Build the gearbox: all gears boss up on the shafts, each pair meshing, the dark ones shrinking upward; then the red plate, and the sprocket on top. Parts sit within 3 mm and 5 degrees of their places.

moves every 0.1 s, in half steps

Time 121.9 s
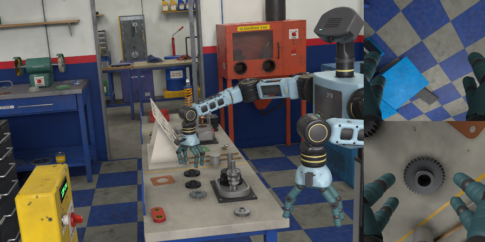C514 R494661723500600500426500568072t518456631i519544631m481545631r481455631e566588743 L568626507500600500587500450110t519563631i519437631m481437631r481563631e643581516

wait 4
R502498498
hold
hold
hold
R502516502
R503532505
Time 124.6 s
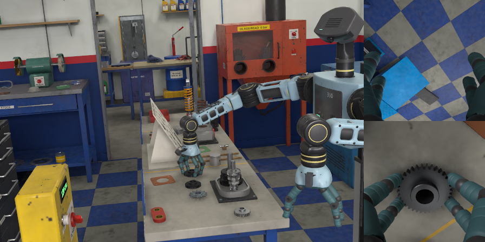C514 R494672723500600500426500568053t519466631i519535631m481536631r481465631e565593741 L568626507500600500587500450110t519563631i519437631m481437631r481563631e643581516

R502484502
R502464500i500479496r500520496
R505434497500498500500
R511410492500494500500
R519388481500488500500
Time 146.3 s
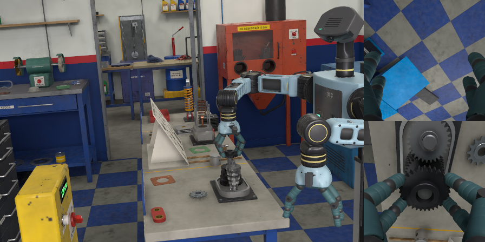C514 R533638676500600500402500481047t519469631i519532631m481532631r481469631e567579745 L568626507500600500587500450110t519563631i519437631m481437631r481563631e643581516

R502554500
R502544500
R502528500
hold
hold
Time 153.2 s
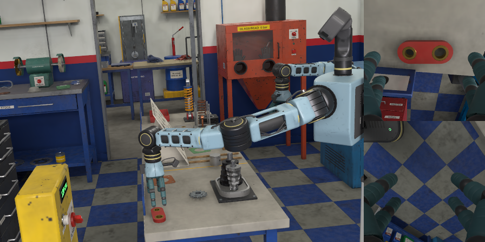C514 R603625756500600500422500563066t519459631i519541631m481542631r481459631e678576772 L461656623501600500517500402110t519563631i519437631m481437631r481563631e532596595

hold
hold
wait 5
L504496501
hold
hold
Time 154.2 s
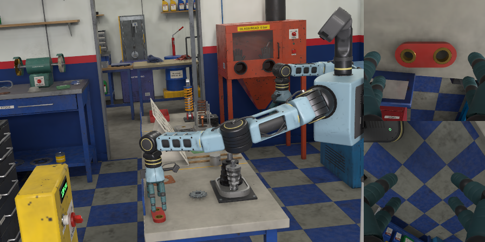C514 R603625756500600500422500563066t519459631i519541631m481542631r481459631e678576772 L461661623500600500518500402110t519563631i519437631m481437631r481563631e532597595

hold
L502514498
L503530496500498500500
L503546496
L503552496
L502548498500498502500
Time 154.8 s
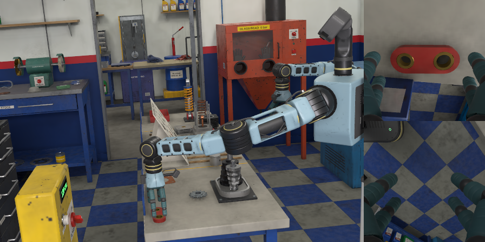C514 R603625756500600500422500563066t519459631i519541631m481542631r481459631e678576772 L461666623500600500518500402110t519563631i519437631m481437631r481563631e532599597

L502540498
L504524501
L504512501
hold
hold
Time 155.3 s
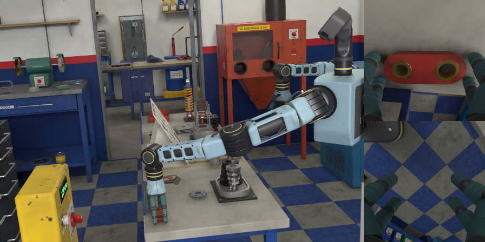C514 R603625756500600500422500563066t519459631i519541631m481542631r481459631e678576772 L461672623500600500519500402110t519563631i519437631m481437631r481563631e532601598

hold
Lt500495500i500506500m500506500r500494500
Lt500489500i500512500m500512500r500488500
Lt500489500i500511500m500511500r500488500
Lt500490500i500511500m500511500r500489500
Lt500501500i500501500m500499500r500500499
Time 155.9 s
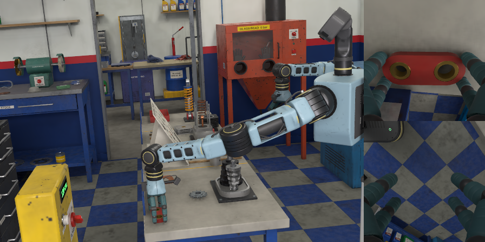C514 R603625756500600500422500563066t519459631i519541631m481542631r481459631e678576772 L461673623500600500519500402093t519554631i519445631m481446631r481554631e532601598

Lt500496501i500509502m500508502r500493502
Lt500490501i500518502m500517502r500484502
Lt500485501i500523501m500523501r500477501
L502494498m500521501r500478501
L502480498
L504458501500502500500
L510434503500508500500
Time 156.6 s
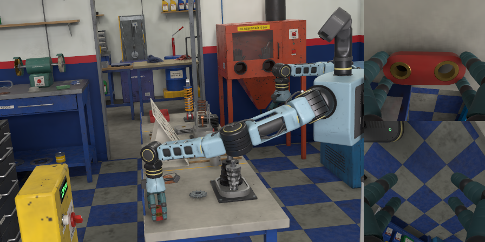C514 R603625756500600500422500563066t519459631i519541631m481542631r481459631e678576772 L461669623500600500518500402088t519552631i519447632m481448632r481552632e532600597

L517414509500518500500
L528404514500536500500
L537402520500550500500
L547410525500562500500
L550420528500568498500
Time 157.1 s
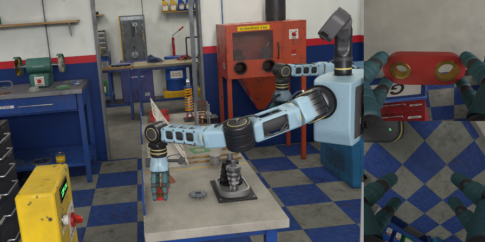C514 R603625756500600500422500563066t519459631i519541631m481542631r481459631e678576772 L466651626499600500490500401088t519552631i519447632m481448632r481552632e533594589

L554430532500570498500
L556438533500572498500
L555446535500572500500
L555452535500572500500
L557458535500572500500
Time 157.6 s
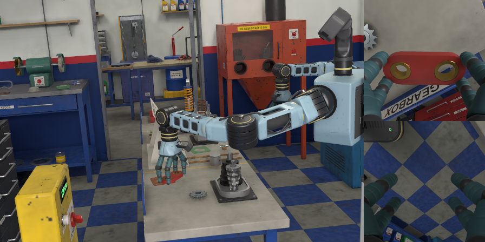C514 R603625756500600500422500563066t519459631i519541631m481542631r481459631e678576772 L477640633499600500443500418088t519552631i519447632m481448632r481552632e535590583

L557460535500572498500
L556464533500572498500
L556466533500570498500
L556470533500570500500
L556472533498570500500
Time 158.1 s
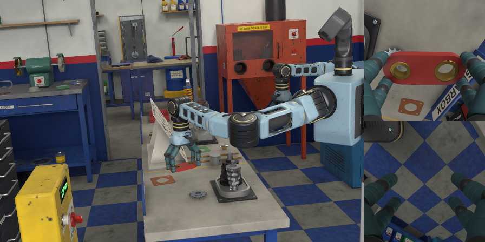C514 R603625756500600500422500563066t519459631i519541631m481542631r481459631e678576772 L488633640499600500411499455088t519552631i519447632m481448632r481552632e536589581

L555476535500572500500
L555478535500572498500
L556480533500570498500
L556480533500570500500
L556482533500570500500
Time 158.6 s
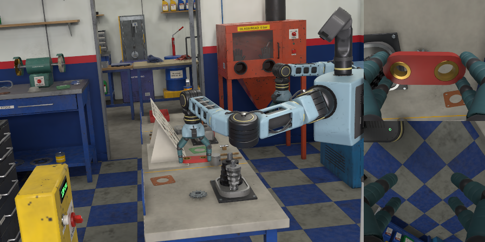C514 R603625756500600500422500563066t519459631i519541631m481542631r481459631e678576772 L498629647499600500400499503088t519552631i519447632m481448632r481552632e536588581

L556484533500570500500e495494509
L556486533500570500500
L554488532500570500500
L556490533500570498500
L556490533500570498500
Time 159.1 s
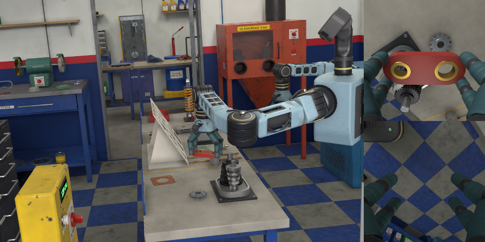C514 R603625756500600500422500563066t519459631i519541631m481542631r481459631e678576772 L509627654500600500414500551088t519552631i519447632m481448632r481552632e535588582

L556494533500570500500
L556496533500570500500
L557498535500570500500t499487501i501522501m501520501r501479501
L557500535500570500500i501522501m501520501r501479501
L559504537500570500500i501522501m501520501r501479501
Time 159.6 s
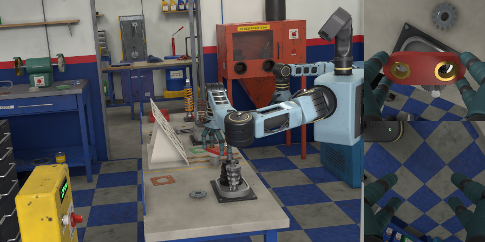C514 R603625756500600500422500563066t519459631i519541631m481542631r481459631e678576772 L520627661499600500448500586088t519552631i519447632m481448632r481552632e533589587

L561506536500570500500i501522501m501520501r501479501
L561510536500564498500i501522501m501520501r501479501
L558514533500558498500i501522501m501520501r501479501
L550516530500542498500i501522501m501520501r501479501
L543516525500528500500i501522501m501520501r501479501
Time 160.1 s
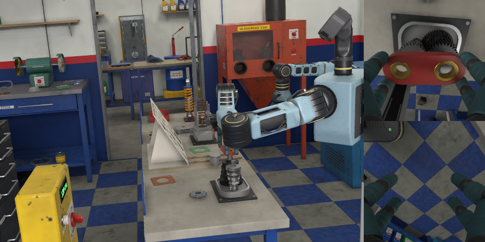C514 R603625756500600500422500563066t519459631i519541631m481542631r481459631e678576772 L531630668500600500486500599088t519552631i519447632m481448632r481552632e532592593

L528510516i501522501m501520501r501479501
Li501522501m501520501r501479501
L508500501i502522501m502520501r502479501
Li502522501m502520501r502479501
Li502522501m502520501r502479501
Li502522501m502520501r502479501
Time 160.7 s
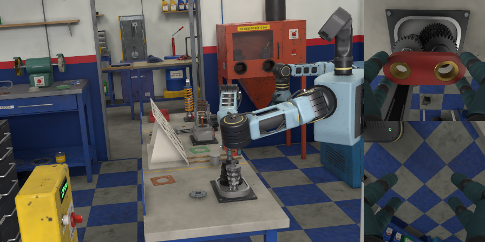C514 R603625756500600500422500563066t519459631i519541631m481542631r481459631e678576772 L534631669500600500490500600088t519552631i519447632m481448632r481552632e531593595

Li502522501m502520501r502479501
Li502522501m502520501r502479501
L500498498i502522501m502520501r502479501
Li502522501m502520501r502479501
Li502522501m502520501r502479501
Li502522501m502520501r502479501
Li502522501m502520501r502479501
Li502522501m502520501r502479501
Li502522501m502520501r502479501
L502506500i502522501m502520501r502479501
L502518500t498487501i502522501m502520501r502479501
L502530502i502522501m502520501r502479501
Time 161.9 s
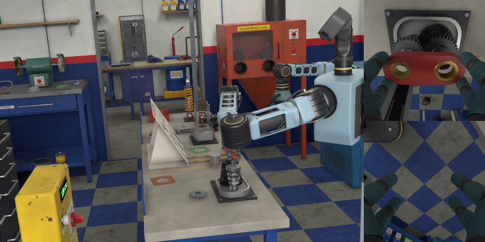C514 R603625756500600500422500563066t519459631i519541631m481542631r481459631e678576772 L534633669500600500490500600088t519552631i519447632m481448632r481552632e531593595

L502536500i502522501m502520501r502479501
L500538500t499487501i502522501m502520501r502479501
L502536498i502522501m502520501r502479501
L502530498i502522501m502520501r502479501
Li502522501m502520501r502479501
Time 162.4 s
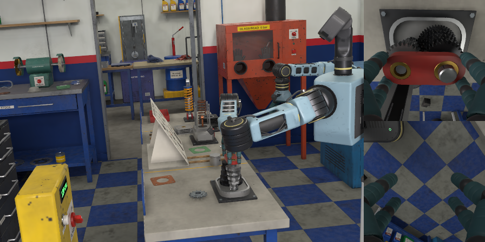C514 R603625756500600500422500563066t519459631i519541631m481542631r481459631e678576772 L534640670500600500490500600089t518552631i519447632m481448632r481552632e532595594

Li502522501m502520501r502479501
Li502522501m502520501r502479501
Li502522501m502520501r502479501
Li502522501m502520501r502479501
L502500498t499490501i501516501m501515501r501484501
Lt500497501i500505501m500505501r500495501
Lt500501500i500499500m500499500r500501500
Lt500503500i500497500m500497500r500503500
Lt500505500i500495500m500495500r500505500
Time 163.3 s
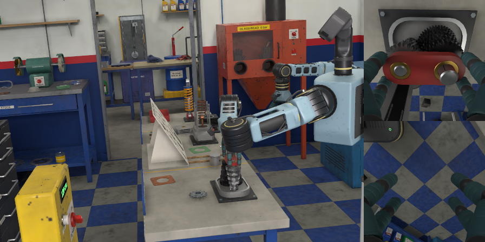C514 R603625756500600500422500563066t519459631i519541631m481542631r481459631e678576772 L534641670500600500490500600093t519554631i519445631m481446632r481554632e532596594

L502496500t500510500i500491500m500490500r500510500
L502492500i500492500
L502474498t500504500i500496500m500495500
L500456498r500501500
L496436497500496500500
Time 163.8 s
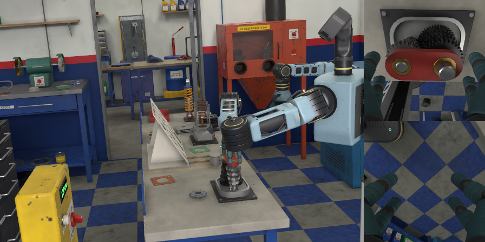C514 R603625756500600500422500563066t519459631i519541631m481542631r481459631e678576772 L534637670500600500490500600111t519563631i519437631m481436632r481564632e532595594

L488428496500492500500m500501500
L467438493500484500500
L443460487500474500500
L416488481500464500500
L398516479500458500500
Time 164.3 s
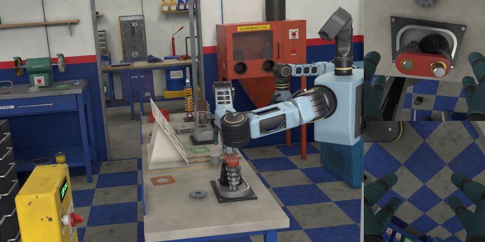C514 R603625756500600500422500563066t519459631i519541631m481542631r481459631e678576772 L526627668500600500478500597110t519563631i519437631m481437632r481563632e531591594

L390544477500456500500
L392568478500458500500e503508492
L404590480500460502500
L418604482500464502500
L438614485499472504500
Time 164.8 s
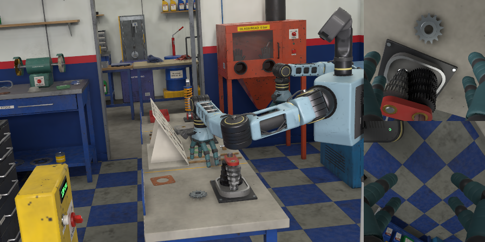C514 R603625756500600500422500563066t519459631i519541631m481542631r481459631e678576772 L505641664501600500451501587110t519563631i519437631m481437632r481563632e532593593

L455618487501478504500
L473604492
L487580494502492502500
L496550497
hold
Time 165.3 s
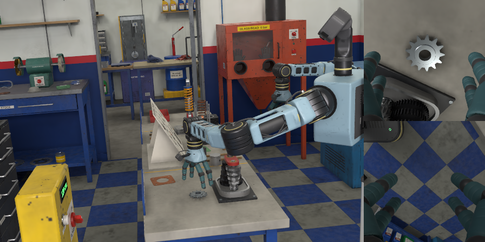C514 R603625756500600500422500563066t519459631i519541631m481542631r481459631e678576772 L499660663501600500442500581110t519563631i519437631m481437632r481563632e533599594

hold
hold
hold
hold
L502504500t500489500i500511500m500510500r500489500
L504510503
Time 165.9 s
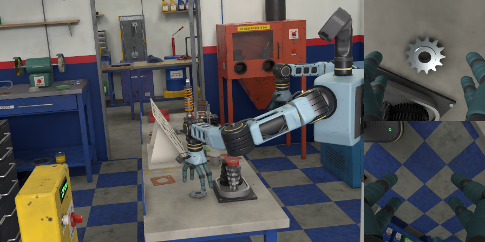C514 R603625756500600500422500563066t519459631i519541631m481542631r481459631e678576772 L499661663500600500442500581099t519557632i519442632m481442632r481558632e533599594

L504514503t500490499i500510499m500509499r500490499
L504516501t500490499i500510499m500509499r500491499
L504518501t500496499i500504499m500509499r500492499
L502518500t500495500i500505500m500504500r500496500
L502518500t500499500i500501500m500499500r500499500
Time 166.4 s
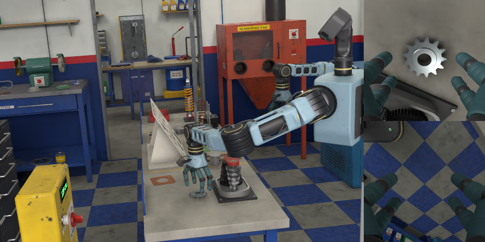C514 R603625756500600500422500563066t519459631i519541631m481542631r481459631e678576772 L499665663500600500442500581079t519547631i519452631m481453631r481546631e533601595

L502518500t500494500i500508500m500505500r500494500
L502520498t500499500i500503500m500503500r500498500
L502524498t500494500i500508500m500508500r500492500
L502528498t500501500i500499500m500501500r500501500
L502530500m500499500
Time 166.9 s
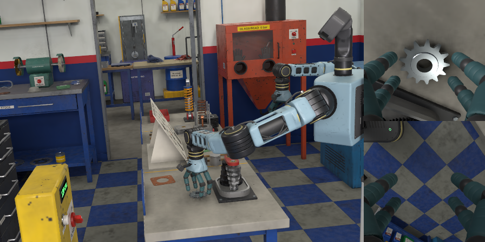C514 R603625756500600500422500563066t519459631i519541631m481542631r481459631e678576772 L499670663500600500442500581068t519542631i519458631m481458631r481542631e533602595

L502524500
hold
hold
hold
hold
Lt500488500i500512500m500511500r500488500
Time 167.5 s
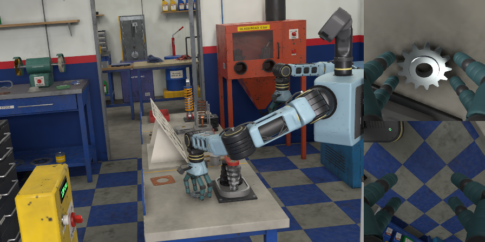C514 R603625756500600500422500563066t519459631i519541631m481542631r481459631e678576772 L499673663500600500442500581072t519544631i519456631m481456631r481544631e533603596

hold
Lt500488500i500512500m500511500r500488500
Lt500501500i500499500m500512500r500488500
Lt500497499i500505499m500504499r500496499
Lt500492499i500514498m500512498r500489498
Lt500486498i500522496m500519496r500482496
Lt500486498i500523496m500521496r500480496
L502490498m500520496
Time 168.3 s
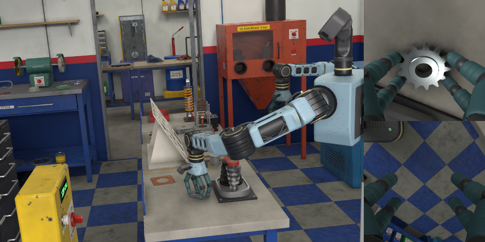C514 R603625756500600500422500563066t519459631i519541631m481542631r481459631e678576772 L499672663500600500442500581055t519535631i519463631m481465631r481533631e533603596

L502472498
L502444498
L504416501
L508390503500498500500
L514372504498496500500
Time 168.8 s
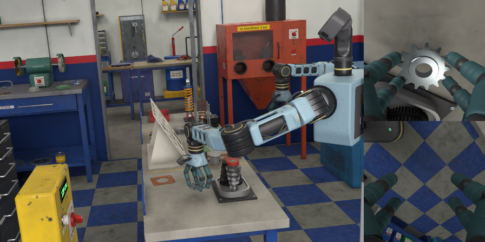C514 R603625756500600500422500563066t519459631i519541631m481542631r481459631e678576772 L499661664500600500442500581055t519535631i519463631m481465631r481533631e533600594

L523364508498490500500
L535362511500486500500
L550368518500482500500
L569378525500474500500
L588400531498468500500
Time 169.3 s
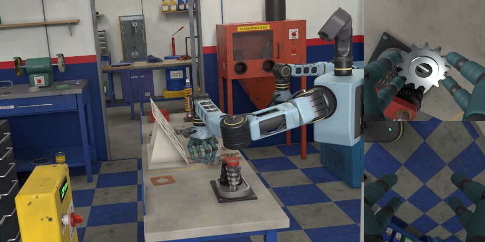C514 R603625756500600500422500563066t519459631i519541631m481542631r481459631e678576772 L507635666499600500434499575055t519535631i519463631m481465631r481533631e531593594

L607428540498460500500e489484531
L615460544500458498500e489480531
L611492541500460498500e492488529
L596514535500468498500
L573528525500478498500
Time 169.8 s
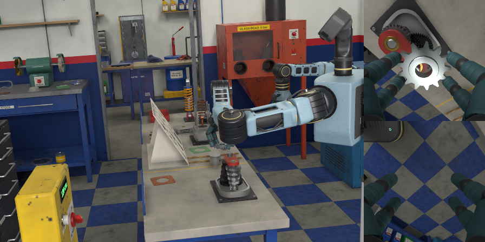C514 R603625756500600500422500563066t519459631i519541631m481542631r481459631e678576772 L527627674499600500416499555055t519535631i519463631m481465631r481533631e529590600

L548526515500486498500
L527518508
hold
hold
hold
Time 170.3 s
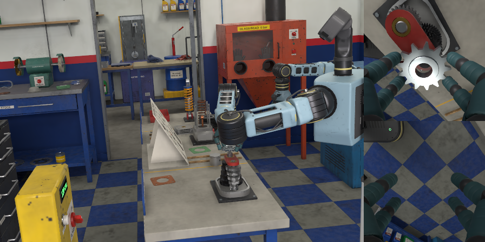C514 R603625756500600500422500563066t519459631i519541631m481542631r481459631e678576772 L533631677500600500413500550055t519535631i519463631m481465631r481533631e529592602

hold
L500504500500502500500
L500512502500504500500
L500522502
L502526500500504500500
L502528500
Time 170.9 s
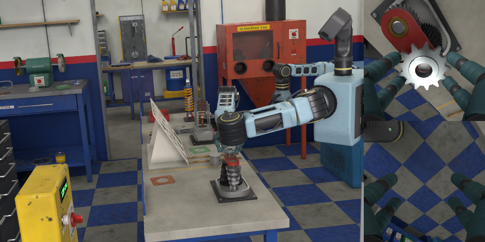C514 R603625756500600500422500563066t519459631i519541631m481542631r481459631e678576772 L533634677500600500414500551055t519535631i519463631m481465631r481533631e529593602

L502526498
L502518498
hold
hold
hold
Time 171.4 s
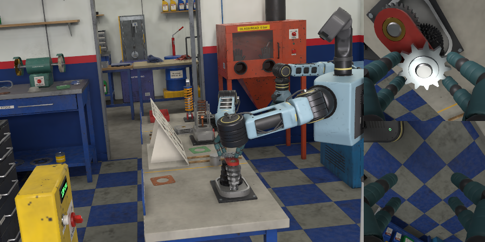C514 R603625756500600500422500563066t519459631i519541631m481542631r481459631e678576772 L533638677500600500414500552056t519535631i519463631m481465631r481533631e530594601

hold
L502500498t500493499i500511499m500510499r500490498
Lt500501500i500499500m500501500r500499500
Lt500502500i500498500m500498500r500502500
Lt500504500i500496500m500496500r500504500
L500496498t500510500i500490500m500490500r500512500
L500490498t500515500i500485500m500485500r500517500
L500472500t499511500i500490500m500489500r500513500
